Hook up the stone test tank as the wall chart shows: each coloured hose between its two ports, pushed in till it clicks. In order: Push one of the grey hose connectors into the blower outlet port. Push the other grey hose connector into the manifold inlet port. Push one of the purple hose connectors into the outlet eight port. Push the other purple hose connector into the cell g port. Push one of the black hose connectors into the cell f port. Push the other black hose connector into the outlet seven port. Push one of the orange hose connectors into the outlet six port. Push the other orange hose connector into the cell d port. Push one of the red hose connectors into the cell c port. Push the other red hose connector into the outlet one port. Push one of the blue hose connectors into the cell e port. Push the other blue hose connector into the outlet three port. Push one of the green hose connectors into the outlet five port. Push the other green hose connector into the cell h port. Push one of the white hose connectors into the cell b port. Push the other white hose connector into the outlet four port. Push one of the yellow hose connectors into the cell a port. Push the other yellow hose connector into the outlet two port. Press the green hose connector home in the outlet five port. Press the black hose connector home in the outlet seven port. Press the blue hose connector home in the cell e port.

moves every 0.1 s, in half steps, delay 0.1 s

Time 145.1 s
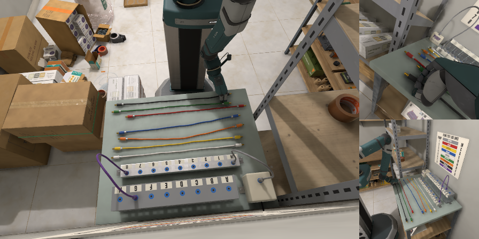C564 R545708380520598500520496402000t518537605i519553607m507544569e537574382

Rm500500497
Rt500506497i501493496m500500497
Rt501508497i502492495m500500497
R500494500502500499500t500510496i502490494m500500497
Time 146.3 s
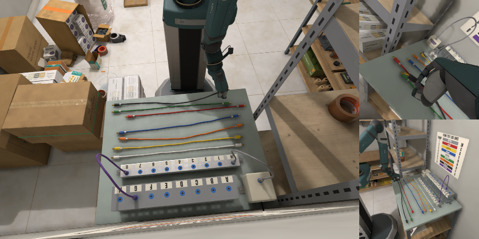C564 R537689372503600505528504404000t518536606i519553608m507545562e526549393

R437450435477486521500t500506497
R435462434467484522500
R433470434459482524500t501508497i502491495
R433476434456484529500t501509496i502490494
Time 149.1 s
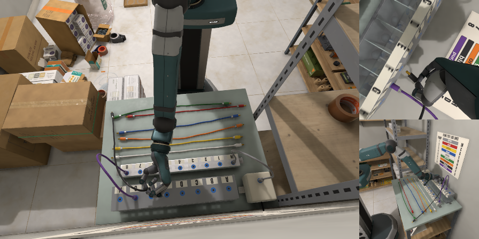C564 R467666262430530434569500427000t518537606i519553608m507545562e491578373

R501506483
Rt502511494i503488492
Rt501507497i502491495
Rt501505498i502493496
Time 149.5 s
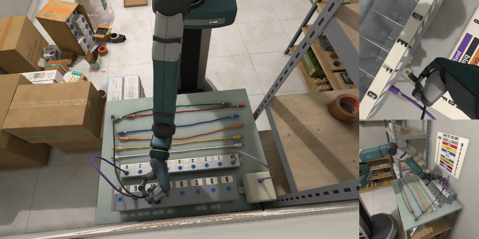C564 R466667259430529434569500427000t518537606i519553608m507545562e491583372

hold
Ri501493496
hold
hold
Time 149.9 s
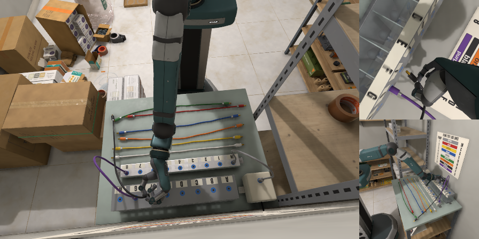C564 R466667259431529434569500427000t518536606i520553609m507545562e491583372

hold
hold
R496510495
R493518490
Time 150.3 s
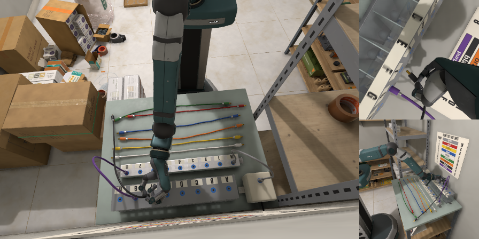C564 R466667258431529434569500427000t518536606i519553609m507545562e491583372

R496520493
R500514500
R503508503
R503508503
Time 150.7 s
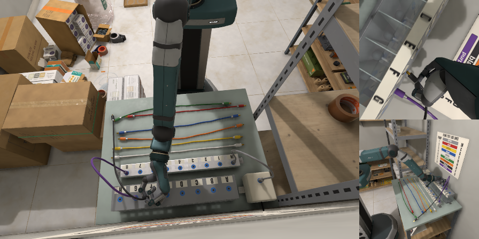C564 R466671257430529435568500427000t518536606i519553609m507545562e490587371

R502508501
Rt501508497i502492495
Rt501509496i502490494
Rt501510495i501489493
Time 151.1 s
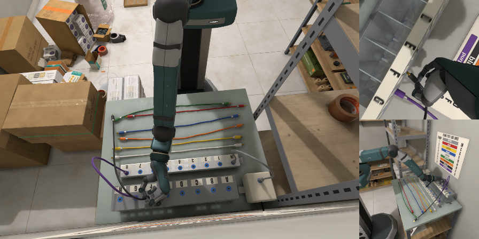C564 R466671257430529434569500427000t518536606i521553609m507545562e490587371

Rt501512494i500488492
Rt502513493i503487491
hold
Rt502513493
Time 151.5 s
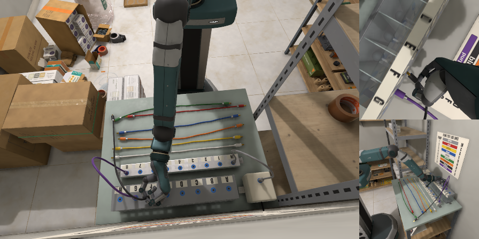C564 R466671257430529434569500427000t517537606i519553609m507545562e490587371

Ri503486491
R504504505
R507504508
R509504510
R509504510500498500500
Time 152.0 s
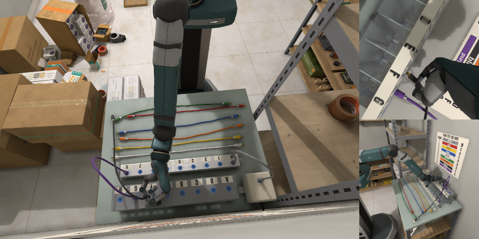C564 R467671258431529434569500427000t517537606i519553609m507545562e491586371

R509506510
R509508508
R506510507
R503514503
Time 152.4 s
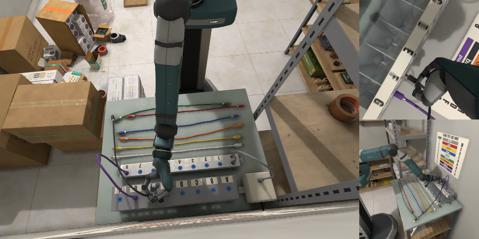C564 R468671260431529434569499428000t517537606i519553609m507545562e491585371

R501518504
R501520504
R501522504
R501524504
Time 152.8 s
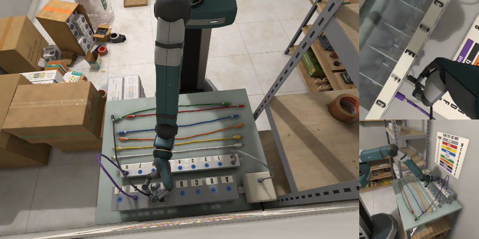C564 R468672260431529433569499428000t517537606i519553609m507545562e491586371

R501526504
R502528506
R501522504
hold
